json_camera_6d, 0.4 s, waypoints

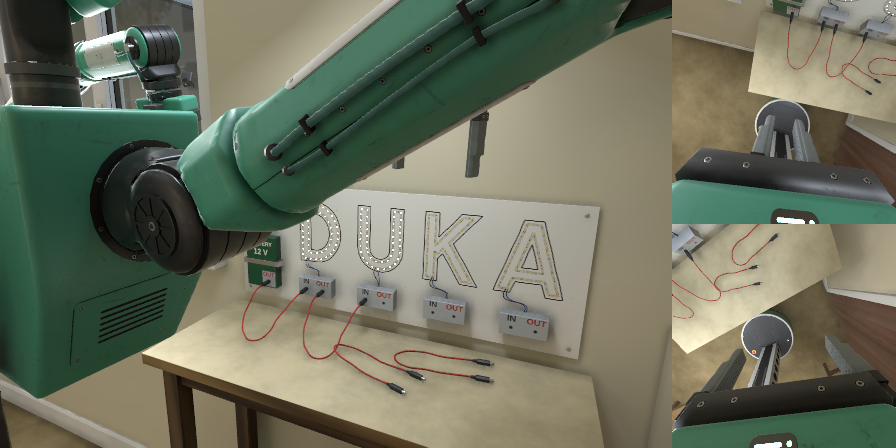R 139 -86 604, -1 97 25, 72 18 -67, 110. L -311 -128 840, 7 91 41, 92 10 -39, 26. Camera 532, 0 -97 -23
{"right": {"position": [0.139, -0.086, 0.604], "rotation": [0.693, -0.172, 0.700, 0.721, 0.184, -0.668], "gripper": 0.110}, "left": {"position": [-0.311, -0.128, 0.840], "rotation": [0.394, -0.404, 0.826, 0.916, 0.099, -0.389], "gripper": 0.026}}

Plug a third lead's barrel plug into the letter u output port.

{"right": {"position": [0.212, -0.011, 0.588], "rotation": [0.950, -0.023, 0.311, 0.305, 0.279, -0.911], "gripper": 0.110}, "left": {"position": [-0.310, -0.128, 0.840], "rotation": [0.394, -0.404, 0.825, 0.916, 0.100, -0.389], "gripper": 0.026}}
